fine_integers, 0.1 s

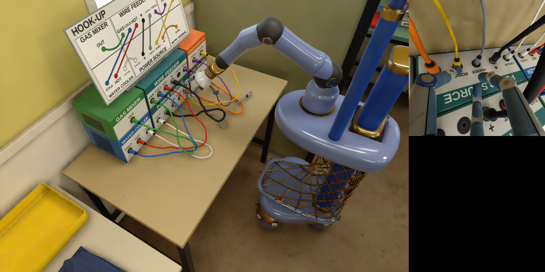R 649 191 933, 57 42 -70, 16 78 60, 31, tips 0 -38 148, 10 6 147, -17 11 149. Base. Camera -32 1078 1911, 36 -53 -76, -85 -52 -4
64885,19085,93297,4561,24535,7611,3067,0,-3829,14761,974,589,14665,-1728,1072,14912,0,0,0

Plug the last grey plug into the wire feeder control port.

61112,17631,95960,4575,24615,7540,2979,0,-3661,14731,991,606,14676,-1631,986,14857,0,0,0
